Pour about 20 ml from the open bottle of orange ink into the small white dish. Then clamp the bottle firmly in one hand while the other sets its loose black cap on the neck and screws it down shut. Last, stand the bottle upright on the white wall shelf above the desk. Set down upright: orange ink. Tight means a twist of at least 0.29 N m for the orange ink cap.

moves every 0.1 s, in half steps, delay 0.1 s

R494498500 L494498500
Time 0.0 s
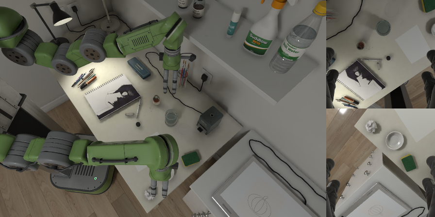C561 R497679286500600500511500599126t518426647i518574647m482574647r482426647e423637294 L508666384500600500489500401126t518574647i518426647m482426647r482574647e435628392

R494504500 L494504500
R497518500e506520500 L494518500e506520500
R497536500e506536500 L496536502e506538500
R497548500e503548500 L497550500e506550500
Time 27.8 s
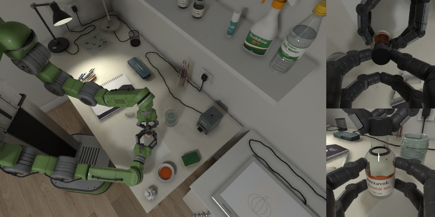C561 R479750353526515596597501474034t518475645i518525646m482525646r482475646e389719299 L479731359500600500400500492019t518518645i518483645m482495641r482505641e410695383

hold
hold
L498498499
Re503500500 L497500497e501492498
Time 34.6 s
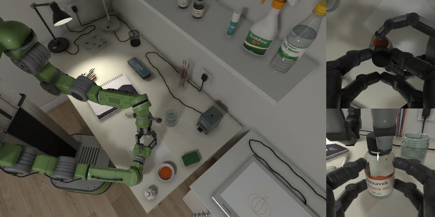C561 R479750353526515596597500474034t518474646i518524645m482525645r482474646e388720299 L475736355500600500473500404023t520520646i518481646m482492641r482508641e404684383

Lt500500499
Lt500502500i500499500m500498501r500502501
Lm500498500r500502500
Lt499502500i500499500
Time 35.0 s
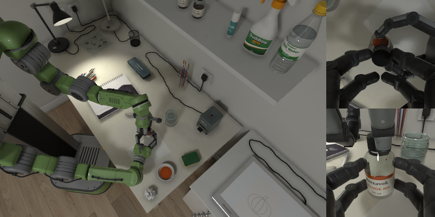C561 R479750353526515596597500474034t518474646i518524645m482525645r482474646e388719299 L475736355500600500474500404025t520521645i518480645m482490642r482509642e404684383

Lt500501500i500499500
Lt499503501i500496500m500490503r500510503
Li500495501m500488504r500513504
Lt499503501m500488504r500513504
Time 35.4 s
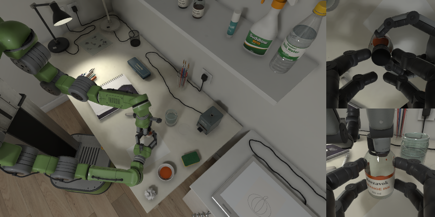C561 R479750353526515596597501474034t518474646i518524645m482525645r482474646e389719299 L475736355500600500474500404031t519524646i518477646m482483644r482517644e404685383

Lm500492503
Lr500504501
Li500499500m500497501r500503501
hold
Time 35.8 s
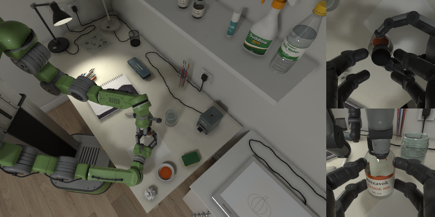C561 R479750353526515596597501474034t518474646i518524645m482525645r482474646e389719299 L475736355500600500474500404035t519525646i518475646m482475647r482525646e404684383

hold
L496500499500490500500
L494500498498480499500
L494500495498466499500
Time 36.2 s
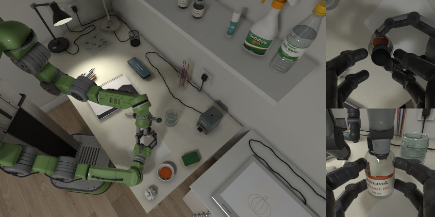C561 R479750353526515596597501474034t518474646i518524645m482525645r482474646e389719299 L475737355500600500483500401035t519525646i518474646m482475647r482526647e403685383

L495498493500456500500
L496498492500446500500
L498498490500442500500
L498500490500446500500
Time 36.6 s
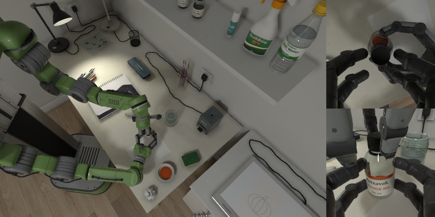C561 R479750353526515596597501474034t518474646i518524645m482525645r482474646e389719299 L474737353500600500516500401035t519525646i518474646m482475647r482526647e404687382

L500498494500452500500t500498500i500502500m500502500r500498500
L498498496500462500500t500496499i500506499m500506499r500494499
L500498497500474500500t500498500i500502500m500502500r500498500
L498498499500488500500t500497500i500504499m500505499r500495499
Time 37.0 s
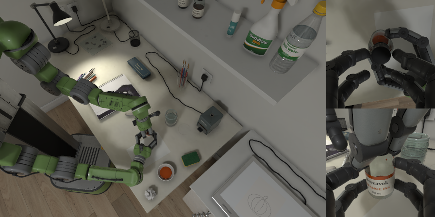C561 R479750353526515596597501474034t518474646i518524645m482525645r482474646e389719299 L475737352500600500543500410029t519523646i518478646m482478646r482522646e404689381

Lt500489497i500516495m500516495r500484495
Lt500499500i500503500m500503500r500497500
Lt500493498i500511497m500510497r500490497
Lt500487495i500520492m500514494r500486494
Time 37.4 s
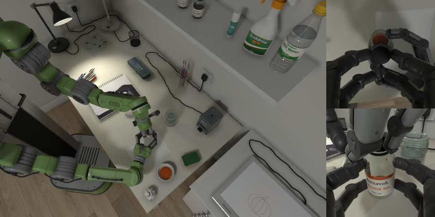C561 R479750353526515596597501474034t518474646i518525645m482525645r482474646e389719299 L475737352500600500545500410023t519520646i518481646m482486645r482515645e404689381

Lt500480492i500529487m500524488r500476488
Lt500475488i500535481m500525485r500475485
Lt500473486i500538477m500525484r500475484
Lt500472485i500540476m500526483r500474483
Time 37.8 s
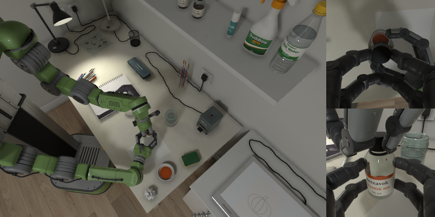C561 R479750353526515596597501474034t518474646i518525645m482525645r482474646e389719299 L475737352500600500544500410019t519518645i518482645m482495641r482505641e404689381

Lt500478489i500532482m500518489r500482489
Lt500485493i500524489m500510495r500490495
Lt500488495i500519492m500506497r500494497
hold
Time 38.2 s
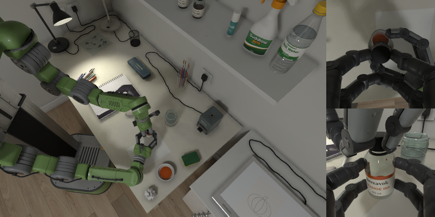C561 R479750353526515596597501474034t518474646i518525645m482525645r482474646e389719299 L475737352500600500544500410020t519518645i518482645m482495641r482506641e404689381

Lr500494497
L499498502500506500500
L498498506498534499500
L497498510498566499500
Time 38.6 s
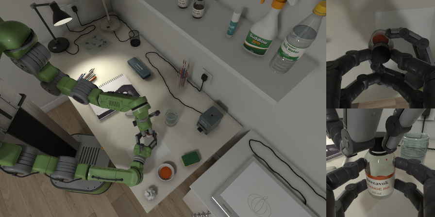C561 R479750353526515596597501474034t518474646i518525645m482525645r482474646e389719299 L474737353500600500530500405020t519518645i518482645m482494641r482506641e404688382

L496498515498584499500t500486494i500522490m500509496r500491496
L497498513500582500500t499484493i500525488m500511494r500489494
L498498509500554500500t499480491i500529485m500516491r500484491
L497498503500522500500t498477489i500533482m500520488r500480488
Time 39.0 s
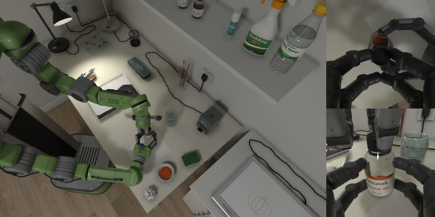C561 R479750353526515595596500474034t518474646i518524645m482525645r482474646e388720299 L474737355500600500486500401020t520518645i518483645m482495641r482506641e403686383

Lt498474487i500536479m500523485r500477486
Rt500535482m499454475 Lt498471484i500540475m500526482r500473482
Lt499472485i500539476m500525483r500474483
Lt499478490i501532484m500518490r500482490
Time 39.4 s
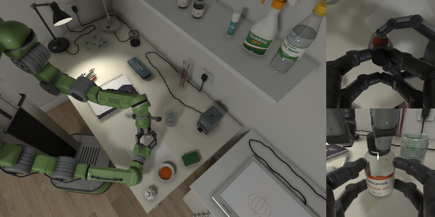C561 R479750353526514595596500473034t518474646i518524645m482525645r482474646e388720299 L475737355500600500484500401019t519518645i518483645m482495641r482505640e403686383

Lt499486494i501522491m500511494r500489495
L496498499500502500500t499495498i500508497m500504498r500496498
Lt499500500i500501500m500500499r500500499
Lt500501500i500499500m500499500r500501500
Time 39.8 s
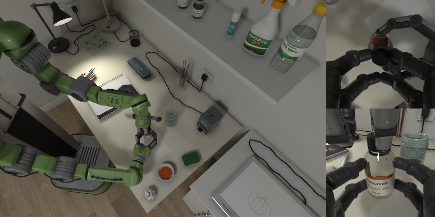C561 R479750353526514595596500473034t518475646i518525645m482525645r482475646e388720299 L474737355500600500484500401022t520519645i518481645m482494641r482506641e403686383

Lt500501500i500499500m500499500r500501500
Lt500502500i500499500m500499500r500501500
Lm500499500
Li500500499
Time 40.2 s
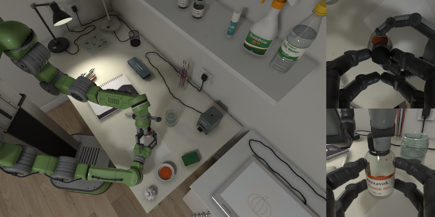C561 R479750353526515596597501474034t518475645i518525645m482525645r482475646e388719299 L474736355500600500483500401026t520521646i518479646m482492641r482508641e403686383

Li500499499m500499500r500501500
Lt500502501i500496500m500489503r500511503
Lt499503501i500495501m500486504r500514504
Lt499503501m500486504r500514504
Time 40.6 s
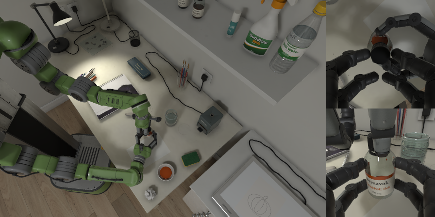C561 R479750353526515596597501474034t518475645i518525645m482525645r482475646e389719299 L474737355500600500483500401031t519523646i518476645m482484644r482516644e403686383

Lt499503500i500498501m500491503r500509503
Lm500495502r500506502
Lt500501500m500497501
hold
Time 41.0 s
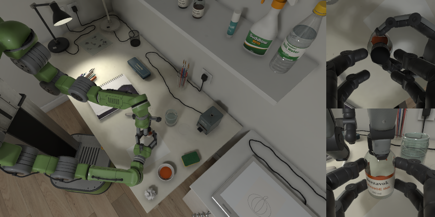C561 R479750353526515596597501474034t518475645i518525645m482525645r482475646e389719299 L474736355500600500483500401036t518526646i518474646m482476647r482525647e403686383

hold
L497484500m500499500
L497468503
L500458513
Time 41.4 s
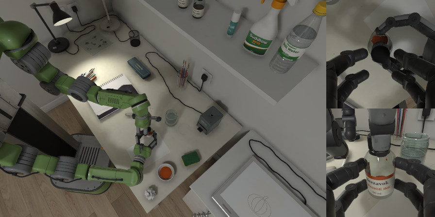C561 R479750353526515596597501474034t518475645i518525645m482525645r482475646e389719299 L474734355500600500483500401036t519526646i518474646m482474647r482526647e403684383

L500460528
L503482552
R500494503 L505508575
R506480505 L508524590
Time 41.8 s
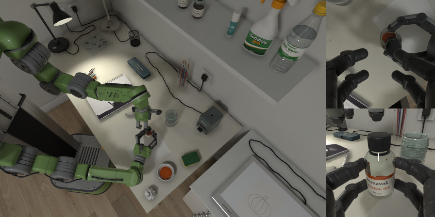C561 R479750353526515596597501474034t518475645i518525645m482525645r482475646e389719299 L475731367500600499483499401036t519526646i518474646m482474647r482526647e402682387

R514462509 L509524591e499520536
R524438512500502503500 L507524585e501522533
R530420517 L506522573
R536400520500502500500 L505514556
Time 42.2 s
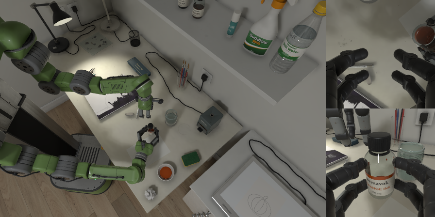C561 R485736356526515595596502473034t518475645i518525645m482525645r482475646e391717300 L477735383500600499483499401036t519526646i518474646m482474647r482526647e402686394

R536396520500504500500i499454475m499454475r499548471 L502512538
R536392520 L499504520
R533394520501504498500 L498500506
R533392520501506498500i499453474m499453474r499548471
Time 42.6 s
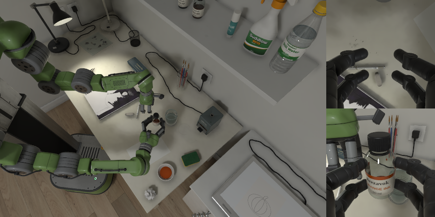C561 R492717360528515595596502471034t518475645i518525646m482525645r482475646e396711302 L478737387500600499483499401036t519526646i518474646m482474647r482526647e402687396

R530392520500506500500
R529390519500506500500
R527390520501506498500
R524390521500508497500
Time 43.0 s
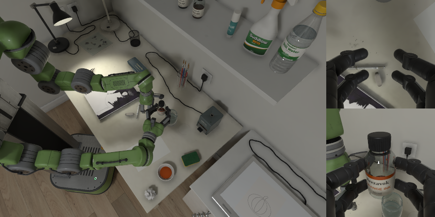C561 R498695364532515594594502467034t518475645i518525646m482525645r482475646e402703304 L478737387500600500483500401036t519526646i518474646m482474647r482526647e402687396

R522390521498510499500
R520388520500510500500
R520388520501510498500
R517388520501510498500
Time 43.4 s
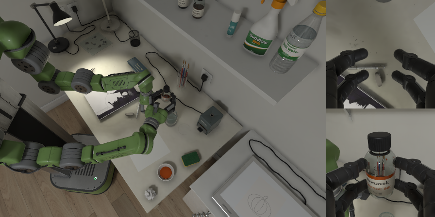C561 R504673368538515591592501461034t518475645i518525646m482525645r482475646e408693306 L478737387500600500483500401036t519526646i518474646m482474647r482526647e402687396

R517388520500510500500
R514388520500512500500
R514388520500514500500 L497498500
R515388523500514500500
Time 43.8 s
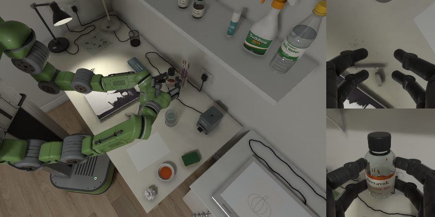C561 R508647373546515587588502453034t518475645i518525646m482525645r482475646e413681310 L478737387500600500483500401036t519526646i518474646m482474647r482526647e402687396

R513388524500514500500
R513394524500514497500
R515398526500514497500
R516410524500514500500i499453474m499453475r499547472
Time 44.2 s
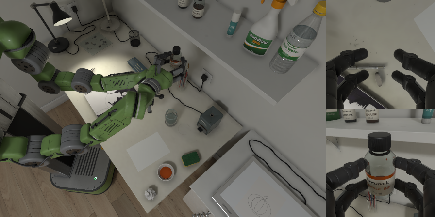C561 R512628378553515583584501446034t518475645i518525646m482525645r482475646e418666315 L478737387500600500483500401036t519526646i518474646m482474647r482526647e402687396

R516418524500514500500i499453474m499453475r499547472
R519428527500514500500i499453474m499453475r499547472
R521430531500514500500t501534483i499453474m499453474r499547472
R527438536501516498500i499453474m499453474r499547472
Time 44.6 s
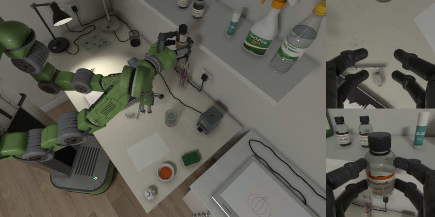C561 R517611385561515578578501438034t519475645i518525646m482525646r482475646e420651320 L478737387500600500483500401036t519526646i518474646m482474647r482526647e402687396

R532446543500518497500i499453474m499453474r499547472
R538462551500518500500i499453473m499453474r499547472
R545474556500518500500
R548492558500520500500
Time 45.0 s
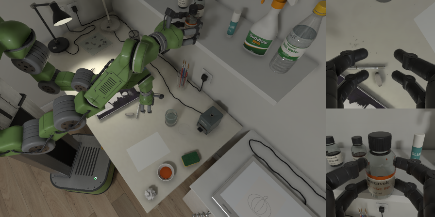C561 R525604394569515571571501430034t519475645i518525646m482525646r482475646e421637328 L478737387500600500483500401036t519526646i518474646m482474647r482526647e402687396

R545506556501520498500
R531522544500516497500
R518534528500512497500
R508540512
